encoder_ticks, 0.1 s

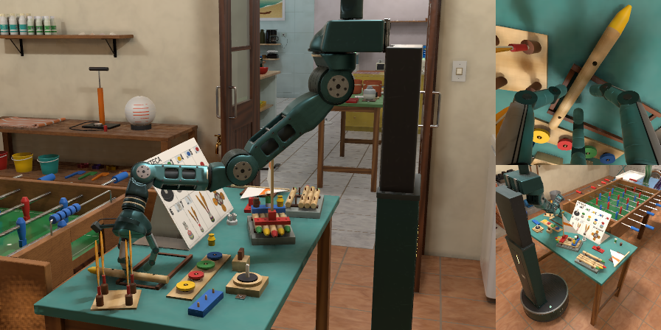R joints -30 44 51 35 -76 118, 540 330 42, 0 0 -100, -1 -100 0, 43, tips 0 -30 153, 26 15 152, -26 15 152. Torso joints 688. Base. Camera -168 1637 668, 28 -93 -23, -96 -29 -1
1712,2551,2634,2444,1187,3385,43,0,-30,153,26,15,152,-26,15,152,688,0,0,2048

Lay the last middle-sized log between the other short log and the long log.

1712,2553,2601,2449,1213,3367,43,0,-30,152,26,15,152,-26,15,153,688,0,0,2048
